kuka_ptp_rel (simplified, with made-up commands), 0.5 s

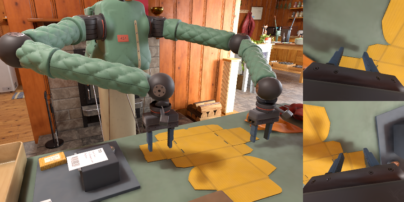R joints 82 42 -97 93 -97 78 -115, 831 -209 86, 0 -1 -100, -21 -98 1, 61. L joints 79 34 -96 75 84 -76 30, 925 215 38, 0 0 -100, -21 -98 0, 59. Torso joints 683. Base. Camera 1364 -546 470, -82 47 -33, 50 87 -1

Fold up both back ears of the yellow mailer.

R: PTP_REL {A1 -2.40, A2 -1.10, A3 -0.68, A4 -1.90, A5 -1.71, A6 -2.27, A7 -0.25}
L: PTP_REL {A1 0.01, A2 0.05, A3 0.00, A4 0.09, A5 -0.02, A6 0.01, A7 0.04}
